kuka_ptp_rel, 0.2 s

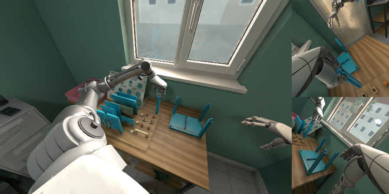R joints 36 58 -33 118 75 -43 -4, 644 -166 264, 23 35 -91, 50 75 42, 104, tips 9 -10 133, 25 112 135, 6 113 135, -11 113 131. L joints 32 67 -15 112 100 -78 -31, 574 337 270, 1 -3 -100, -33 94 -3, 6, tips 16 -35 134, 18 -65 135, 7 -49 68, -11 -47 60. Torso joints 752. Base. Head 42 39. Camera 119 57 701, 58 51 -64, 66 -75 0

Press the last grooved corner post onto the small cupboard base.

L: PTP_REL {A1 2.90, A2 -3.95, A3 -4.37, A4 2.77, A5 -5.12, A6 1.41, A7 5.86}
L: GRIP(0.0)
